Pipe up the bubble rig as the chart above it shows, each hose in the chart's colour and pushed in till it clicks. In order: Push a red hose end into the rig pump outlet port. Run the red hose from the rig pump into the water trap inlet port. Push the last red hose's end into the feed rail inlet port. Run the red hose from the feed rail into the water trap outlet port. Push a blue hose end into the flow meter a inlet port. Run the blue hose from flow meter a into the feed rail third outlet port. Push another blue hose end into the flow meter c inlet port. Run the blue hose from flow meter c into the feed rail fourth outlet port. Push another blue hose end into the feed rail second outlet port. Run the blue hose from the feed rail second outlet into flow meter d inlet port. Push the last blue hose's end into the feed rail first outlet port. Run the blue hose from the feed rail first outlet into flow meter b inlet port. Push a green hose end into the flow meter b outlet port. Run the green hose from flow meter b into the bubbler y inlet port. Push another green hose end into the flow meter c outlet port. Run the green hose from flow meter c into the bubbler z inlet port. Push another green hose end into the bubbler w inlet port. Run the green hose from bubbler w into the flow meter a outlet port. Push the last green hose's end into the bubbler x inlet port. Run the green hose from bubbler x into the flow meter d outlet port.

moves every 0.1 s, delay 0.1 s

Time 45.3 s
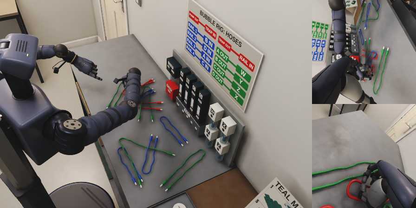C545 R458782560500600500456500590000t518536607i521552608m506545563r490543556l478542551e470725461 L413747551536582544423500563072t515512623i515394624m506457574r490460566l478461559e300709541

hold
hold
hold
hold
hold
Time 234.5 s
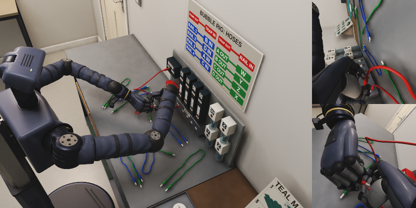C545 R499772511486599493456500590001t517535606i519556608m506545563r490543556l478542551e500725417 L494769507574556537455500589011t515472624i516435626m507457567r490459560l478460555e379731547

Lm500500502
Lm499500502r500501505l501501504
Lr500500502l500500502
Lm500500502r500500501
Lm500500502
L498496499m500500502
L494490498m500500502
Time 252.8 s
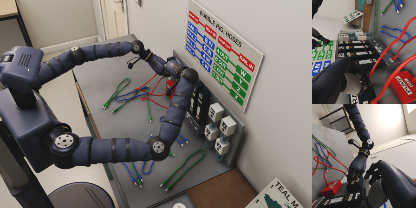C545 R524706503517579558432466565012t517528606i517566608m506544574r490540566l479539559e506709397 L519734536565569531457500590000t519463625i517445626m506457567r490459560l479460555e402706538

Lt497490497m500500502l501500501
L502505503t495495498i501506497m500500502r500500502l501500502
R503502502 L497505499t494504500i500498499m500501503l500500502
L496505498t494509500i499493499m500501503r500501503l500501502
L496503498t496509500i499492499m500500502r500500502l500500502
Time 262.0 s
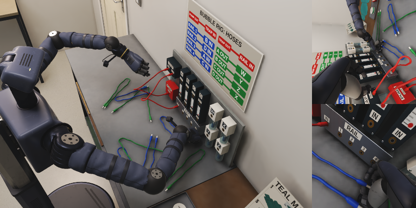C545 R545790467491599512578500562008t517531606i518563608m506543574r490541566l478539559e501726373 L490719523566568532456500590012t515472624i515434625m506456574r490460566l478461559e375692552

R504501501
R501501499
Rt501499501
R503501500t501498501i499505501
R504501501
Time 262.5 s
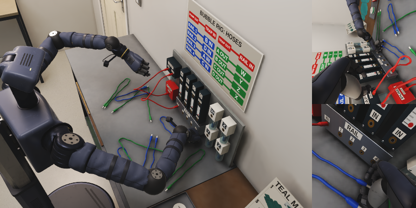C545 R545790467491599512578500562008t517531606i518564607m506543574r490541566l478539559e501726372 L490719523566568532456500590012t515472624i515434625m506456574r490460566l478461559e375692552

hold
hold
Rt500500501i499502501
Rt500504501i500496501
hold
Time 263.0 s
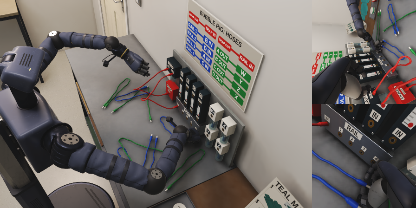C545 R545790467491599512578500562009t518530606i518563608m506543574r490541566l478539559e501726373 L490719523566568532456500590012t515472624i515434625m506456574r490460566l478461559e375692552

Rt500504500i501495500
Ri501494500
Rt500502500
Rt500499499i500499499
Rt500501498i500498498m500500499r500500499l501500499
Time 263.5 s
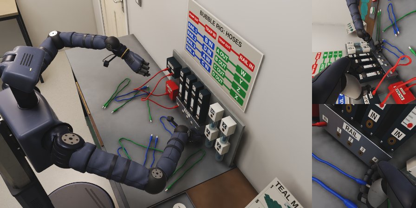C545 R546790468490599512578500562002t518534607i519557609m506543574r490541566l478539559e502726373 L490720523566568532456500590012t515472624i515434625m506456574r490460566l478461559e375692552

Rt501504497i501496497m500500497r500500497l501500497
hold
Rt500505498i501495498m500500497r500500497l501500497
Rm500500497r500500497
Rm500500497l500500498
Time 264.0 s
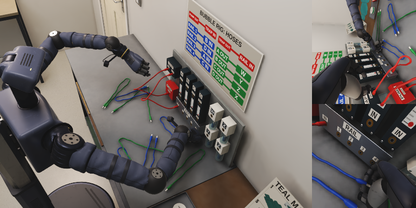C545 R546790468490599512578500562000t518535605i519557607m506544570r490540562l479539556e502726373 L491720523566568532456500590012t515472624i515434625m506456574r490460566l478461559e375692552

R500500500i500494498m500500497r500500497l500500498
hold
R500495500m500500497r500501497l500501498
R500489500
R500484500m500500497r500501498l500501498
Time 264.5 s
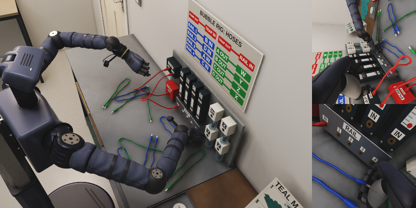C545 R546788468490599512578500562000t518535606i519556608m506544565r490541558l479540553e502725373 L491720523566568532456500590012t515472624i515434625m506456574r490460566l478461559e375692552

R499482500
R500486500
Rm500501499r500501499l500501499
R500499500
hold
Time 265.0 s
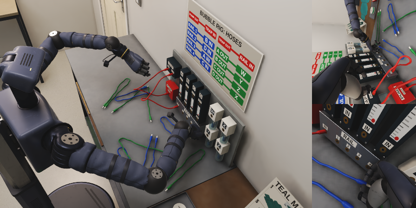C545 R546783468490599512578500562001t518535606i519556608m506545563r490542556l478542551e502723372 L491720523566568532456500590012t515472624i515434625m506456574r490460566l478461559e375692552

Rt500505498i501494497r499501500
R496497498t501509496i502490494m500500501l500500501
R490494496t502514493i503486491
R482488493500499500500
R476483490t502515492i503486491
R472477494500494500500m500500499l501500500
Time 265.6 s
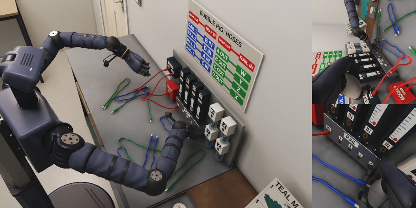C545 R540779465490599512578500563000t518535606i519555607m506545563r490543556l478542551e501721366 L491720523566568532456500590012t515472624i515434625m506456574r490460566l478461559e375692552

R471473501500488500500
R474472508500484500500e501488497
R479474513500482501500e503490504
R481476514500481501500e504492508
R481477514500481501500
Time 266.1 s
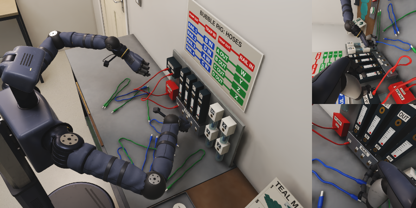C545 R528767467488599510563500578000t518535606i519555607m506545563r490543556l478542551e501717364 L491719523566568532456500590012t515472624i515434625m506456574r490460566l478461559e375691552

R479478513500481500500
R476480513500481500500
R472484511500482500500 L497501497
R469486510500482501500 L492504493
R465490507500482501500 L486507488
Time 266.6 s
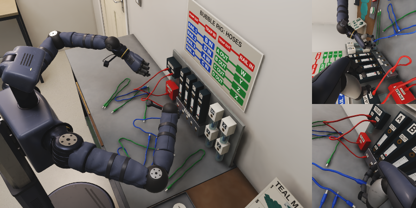C545 R515756474486599505533500595000t518535606i519555607m506545563r490543556l478542551e503715369 L490720522566568532456500590012t515472624i515434625m506456574r490460566l478461559e374691552

R462492506500482500500 L481510482
R459496505500482500500 L476514477e484495504
R456498504500481501500 L472517473e484496504
R455500503500481501500 L470519471e487499503
R455501503500482500500 L471522469
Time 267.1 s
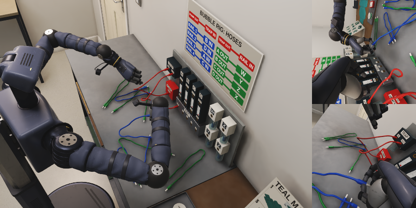C545 R494752476485599500499500600000t518535606i519555607m506545563r490543556l478542551e504715373 L480726512566568532456500590012t515472624i515434625m506456574r490460566l478461559e368690554

R459507505500482500500 L475525469
R465515507500482501500 L478528470
R480527511500483501500e501512520 L482532472
R496538514500486501500 L487534472
R507540513500491500500 L494537474
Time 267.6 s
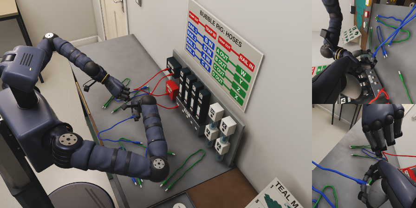C545 R475759479486599495466500594000t518535606i519555607m506545563r490543556l478542551e505719382 L466740496566568532456500590012t515472624i515434625m506456574r490460566l478461559e366698555

R513534510500495500500 L500539476
R513524507 L503537481
R510516505500499500500 L505531486
R505509503 L505523490
L503515493
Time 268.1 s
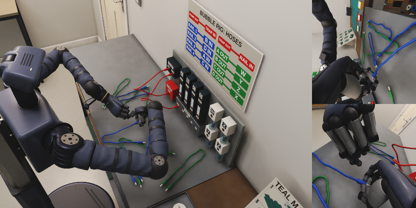C545 R480775484486599493457500590000t518535606i519555607m506545563r490543556l478542551e503727388 L466759485566568532456500590012t515472624i515434625m506456574r490460566l478461559e375716552

L501508497
hold
L500500500
hold
hold
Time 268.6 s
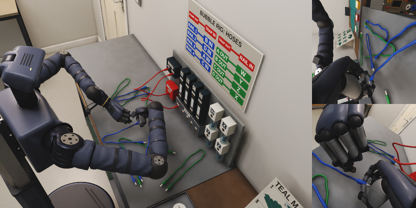C545 R481776485486599493457500590000t518535606i519555607m506545563r490543556l478542551e503727388 L467764483566568532456500590012t515472624i515434625m506456574r490460566l478461559e376720551

L504503498501500499500
L508506497501500497500
L512511496502500495500
L516514496503500495500
L515515497502500496500
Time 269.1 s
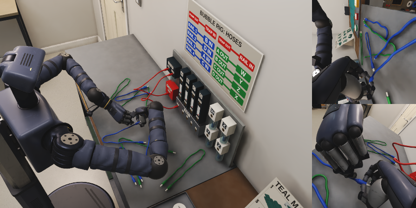C545 R481776485486599493457500590000t518535606i519555607m506545563r490543556l478542551e503727388 L471767482569564534456500590012t515472624i515434625m506456574r490460566l478461559e379726548

L511515500
L506511501500500499500
L503506501
L501503501
hold
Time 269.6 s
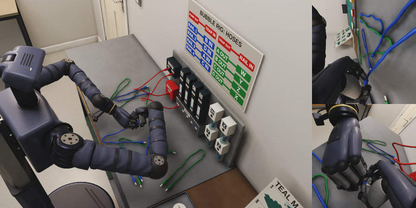C545 R481776485486599493457500590000t518535606i519555607m506545563r490543556l478542551e503727388 L476772482571562534456500590012t515472624i515434625m506456574r490460566l478461559e380731547

L500500500
hold
Lt500495500i500503500
L500499500t500494500i500504500
L500498499t500494500i500504500
Lt500495500i500505500
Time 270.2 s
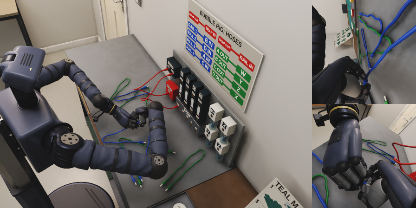C545 R481776485486599493457500590000t518535606i519555607m506545563r490543556l478542551e503727388 L476773482571562534456500590006t515468624i515437625m506456574r490460566l478461559e380731547

Lt500496500i501505500
Lt500495500i501505500
Lt499498500i500501500
Lt500494498i500505498m500500499
Lt500490496i501509496m500500497r500500497l501500497
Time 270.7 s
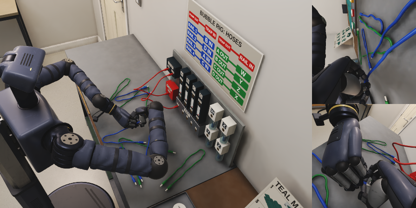C545 R481776485486599493457500590000t518535606i519555607m506545563r490543556l478542551e503727388 L476772481571562534456500590002t515465625i516441626m506456574r490460566l478461559e380730547

Lt501488496i502510496
Li502510497m500500497r500500497
Lt501488496i502511497m500500497r500500497l501500498
Lm500500497l501499498
Lt501487496i502512496m500500497r500500497l500500498
Lm500500497r500500497l500500498
Lm500500497l500500498
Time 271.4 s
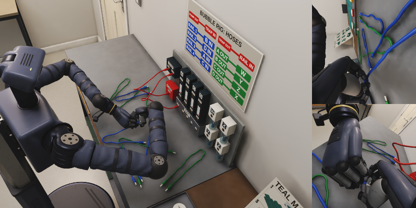C545 R481776485486599493457500590000t518535606i519555607m506545563r490543556l478542551e503727388 L476772482571562534456500590000t516464624i516442625m507456568r491460560l479460555e380730547

Lm500500497r499499498l500499498
hold
Rt501512495i502489494 Lm500499498r500499498l500499499
Rt501504498i501496498
Rt500499500i500501500
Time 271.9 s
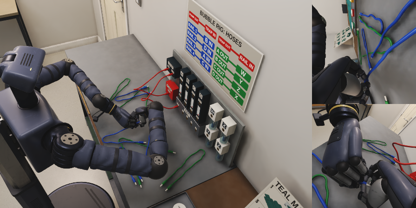C545 R481776485486599493457500590000t518535606i519555608m506545563r490543556l478542551e503727388 L476772482571562534456500590000t516464624i517442626m507455564r490459557l479460552e380731547

Rt500498500i499502500 Li501513495m500500499r499498499l500499499
Rt500497501i499503499 Lt501487495
Rt500496500i500504499
Rt499492501i499509500m500499505r500499502l501498502 Li502512496
Rt499496499i499507500m500498507r500498506l500499503
